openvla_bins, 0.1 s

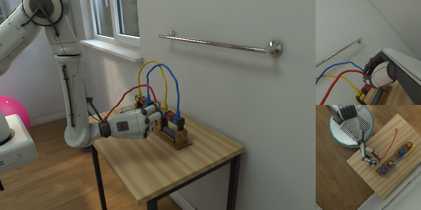R -11 13 918, 61 -26 74, 77 -2 -64, 8, tips 22 51 177, 34 79 178, 9 81 178, -14 60 80, -31 60 72. Base. Camera 550, -4 -92 -39

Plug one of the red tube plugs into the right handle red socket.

133 125 137 137 139 137 0 128 128 128 128 128 128 128 128 128 128 128 128 128 128 128 128 128 128
